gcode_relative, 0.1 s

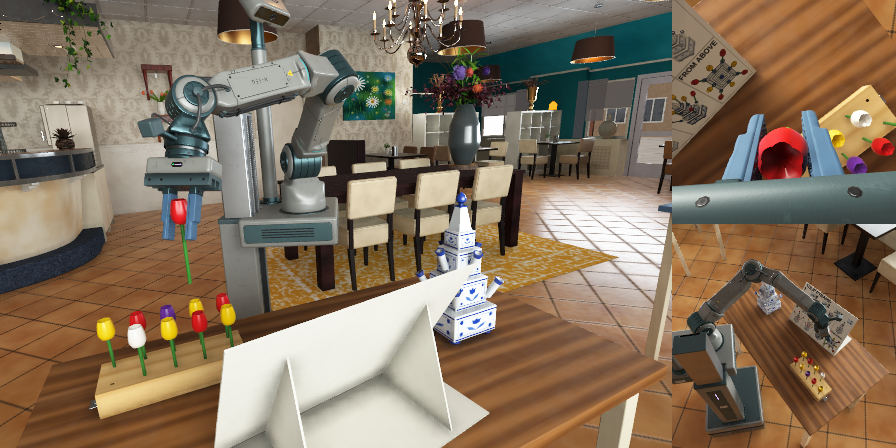R -79 -635 336, -6 -37 -93, -99 12 1, 28. Base. Camera 184 -1215 487, -2 97 -24, 100 1 -4

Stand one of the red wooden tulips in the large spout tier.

G91 G1 X23.8 Y-0.5 Z1.1 A0.3 B0.0 C2.4 S19.6
